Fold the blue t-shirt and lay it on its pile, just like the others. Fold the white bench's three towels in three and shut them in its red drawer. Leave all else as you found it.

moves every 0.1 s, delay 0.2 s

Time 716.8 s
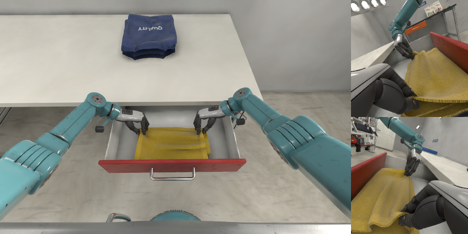C556 R525658340473589463407485533000t516537626i522550626m505549626e565584293 L464659339527593476407518468000t514463625i518450625m504450626e419593282 E500556

hold
R502500500501499499500m500492496
R503499500t500519494i498491497m500494497
R505500500502499499500t499508497i499501499m499503498
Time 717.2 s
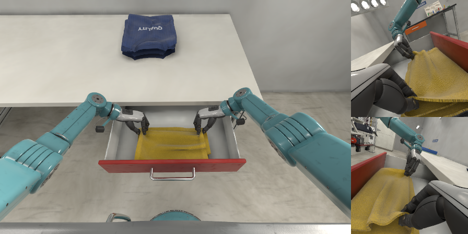C556 R525658341473589463407485532000t516537626i522550626m505549626e564583294 L464659339527593476407519468000t514463625i518450625m504450626e419592282 E500556

R505500500502499499500t499506498i499500500m500502499
R505499500502499499500t499499498i499508500m500508499
R505499501502499499500t499501499i499501499m500503500
R505500500502499499500t499495498i499506497m500509499
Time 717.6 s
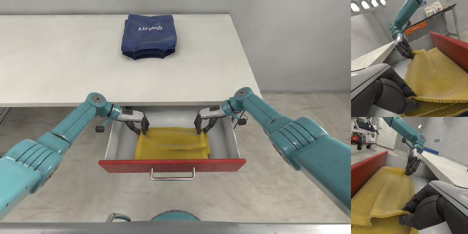C556 R527658341475590465406486531000t516538625i522554626m504552625e567585292 L464659339527593476407519468000t514463625i518450625m504450626e419592282 E500556

R504499500501498499500t500498499i500501497m500503500
R504499500501498499500t500492499i500507497m500506500
R503499501502499499500t500495500i500504500
R504500500502499499500t500491501i500508502m500508500
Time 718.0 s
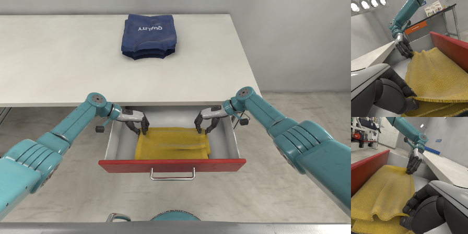C556 R529658341477592467405487529009t515536624i521559624m504560625e570586291 L464659339527593476407518468000t514463625i518450625m504450626e419592282 E500556

R505499500502499499500t500495501i500504502m500505500
R504499500t500491501i500508501m500509500
R503500500501499499500t500489500i500510500m500511500
R502500500i500509500
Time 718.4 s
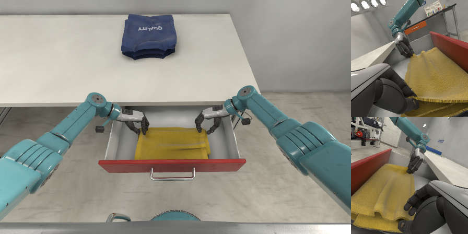C556 R531658341479593469404487526024t515527624i521567625m504567625e572587290 L464659339527593476407518468000t514463625i518450625m504450626e419592282 E500556

hold
hold
hold
hold
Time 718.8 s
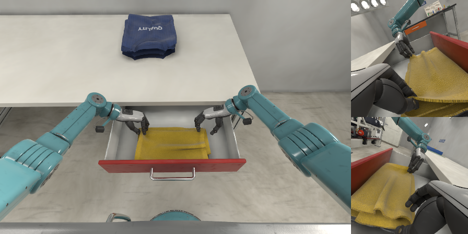C556 R531658341480593470404488525044t515518624i521576625m504577625e573587290 L464659339527593476407518468000t514463625i518450625m504450626e419592282 E500556

hold
R499498498501499500500
R497495495502499499500
R495493492502498499500
R494493489503498499500
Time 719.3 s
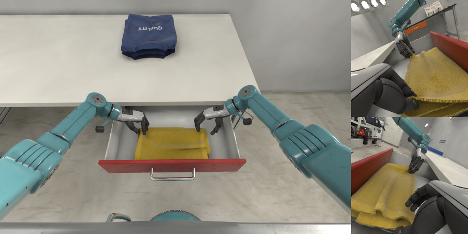C556 R531657341481594471404488525045t515517624i521577625m504577625e573587289 L464659339527593476407518468000t514463625i518450625m504450626e419592282 E500556

R492492486504497498500e519508485
R491493482504496497500
R489496478504495497500
R488499475504495497500
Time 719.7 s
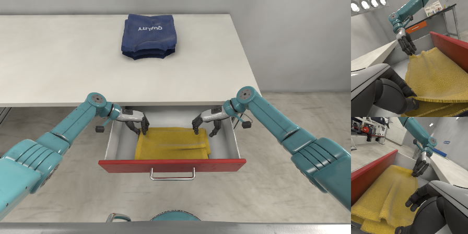C556 R529654336485596475403490520045t515517624i521577625m504577625e580591283 L464659339527593476407519468000t514463625i518450625m504450626e419592282 E500556

R487501474504495496500
R488503474504495496500
R491505477504495497500
R493507482503496498500
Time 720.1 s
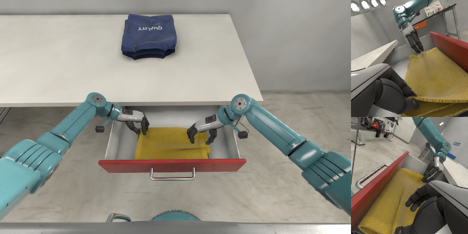C556 R523654324493598481401495512045t515517624i521577625m504577625e587595274 L464659339527593476407519468000t514463625i518450625m504450626e419592282 E500556

R496510487502498499500
R498511492501499499500
R499511494501499499500
R499509496
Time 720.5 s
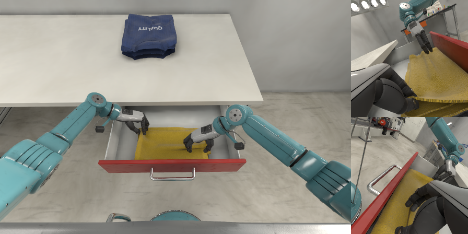C556 R521658318496599484400497508045t515517624i521577625m504577625e587597270 L464659339527593476407518468000t514463625i518450625m504450626e419592282 E500556

R499506499
R499502502
R500501503501499500500
R500501504
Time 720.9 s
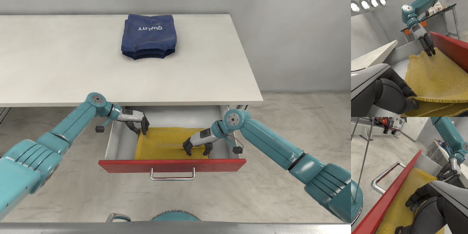C556 R521660317496599484400498507045t515517624i521577625m504577625e587598270 L464659339527593476407518468000t514463625i518450625m504450626e419592282 E500556

R500501504
R500501504
R500501505
R500501506501500500500
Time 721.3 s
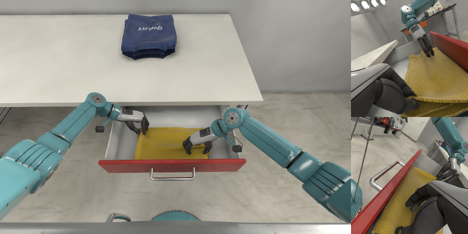C556 R521661319497599485400497506045t515517624i521577625m504577625e586598271 L464659339527593476407518468000t514463625i518450625m504450626e419592282 E500556

R500501507
R500501507
R500500508
R500500508501500500500
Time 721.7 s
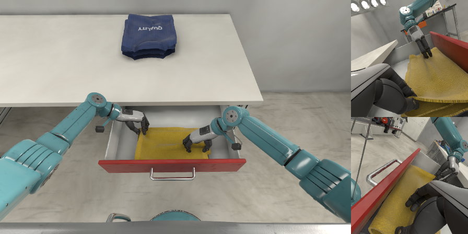C556 R521661321497599486400497506045t515517624i521577625m504577625e585597272 L464659339527593476407518468000t514463625i518450625m504450626e419592282 E500556

R500500509
R500501510
R500500511501500500500
R499500511
